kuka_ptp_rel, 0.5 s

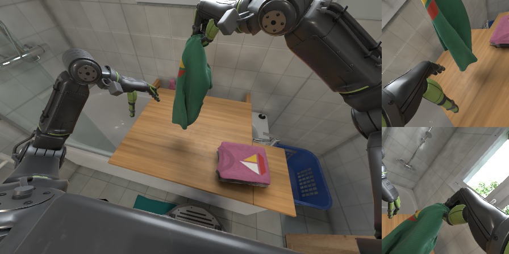R joints 92 22 -63 99 64 -53 29, 524 90 1220, 36 44 -82, 50 66 57, 0, tips 15 37 125, 22 53 127, 3 52 126, -12 47 121, -28 49 109. L joints 34 52 -7 122 70 -94 8, 434 271 1013, 1 -2 -100, -86 51 -2, 96, tips 15 12 123, 21 -106 124, 4 -106 125, -13 -107 122, -28 -104 102. Torso joints 410. Base. Head 12 52. Camera 97 18 1371, 60 13 -79, 21 -98 0

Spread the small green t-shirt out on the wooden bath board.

R: PTP_REL {A1 -1.20, A2 1.54, A3 2.68, A4 -4.99, A5 20.03, A6 0.10, A7 -23.69}
R: GRIP(0.0)
L: PTP_REL {A1 -3.60, A2 -0.59, A3 4.69, A4 2.68, A5 0.86, A6 4.81, A7 -1.20}
